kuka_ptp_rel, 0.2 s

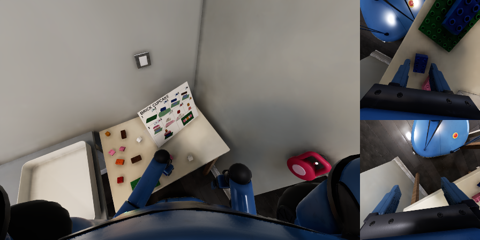R joints 4 -35 142 0 -107 -4, 215 -224 169, 0 0 -100, 0 100 0, 94. L joints -30 -9 103 0 -94 -12, 338 67 48, 0 0 -100, 67 74 0, 46. Torso joints 729. Base. Camera 102 -4 904, 58 -3 -82, -6 -100 0

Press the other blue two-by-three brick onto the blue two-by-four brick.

L: PTP_REL {A1 -0.01, A2 0.20, A3 -0.64, A4 0.00, A5 0.44, A6 0.00}
